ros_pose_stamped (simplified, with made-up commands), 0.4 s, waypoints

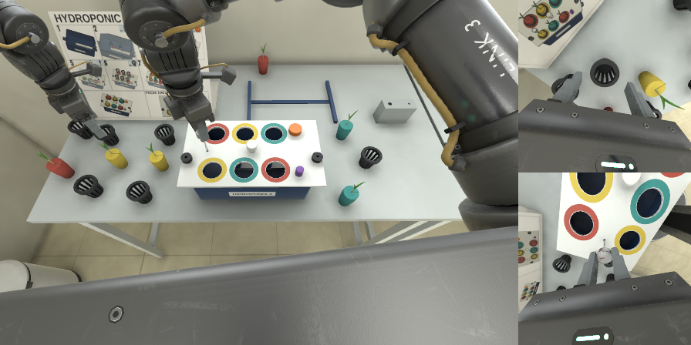R 477 86 1021, 0 0 -100, -90 -44 0, 24. L 615 404 935, 0 1 -100, -88 -47 0, 75. Base. Camera 116 -8 1445, 49 -6 -87, -12 -99 0
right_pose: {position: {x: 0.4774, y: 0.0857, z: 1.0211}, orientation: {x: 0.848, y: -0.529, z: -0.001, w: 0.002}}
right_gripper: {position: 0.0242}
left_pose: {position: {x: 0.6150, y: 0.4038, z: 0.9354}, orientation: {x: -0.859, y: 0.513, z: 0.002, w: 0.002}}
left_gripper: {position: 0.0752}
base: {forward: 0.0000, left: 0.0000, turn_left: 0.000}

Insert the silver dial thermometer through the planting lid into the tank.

right_pose: {position: {x: 0.4774, y: 0.0857, z: 1.0131}, orientation: {x: 0.845, y: -0.534, z: -0.001, w: 0.002}}
right_gripper: {position: 0.0010}
left_pose: {position: {x: 0.6153, y: 0.4035, z: 0.9349}, orientation: {x: -0.859, y: 0.513, z: 0.002, w: 0.002}}
base: {forward: 0.0000, left: 0.0000, turn_left: 0.001}
